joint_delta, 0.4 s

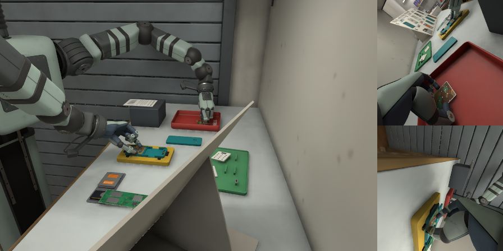R joints 116 4 46 129 -6 45 -122, 383 108 28, 74 21 -63, -27 96 1, 13, tips 13 21 104, 13 57 105, 6 37 62, -8 33 55. L joints 133 66 23 84 31 -42 -119, 475 415 5, 0 0 -100, -52 86 0, 22, tips 13 -15 91, 14 -63 92, 5 -38 53, -8 -36 47. Torso joints 671. Base. Camera 773 -390 376, -37 83 -41, 91 41 1

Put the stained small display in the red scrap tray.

R497497498496505496503501t501500500i501502501m500500499r500500499 L496498501497496499502501t500501500i500499500m500500500r500500501 B500500500
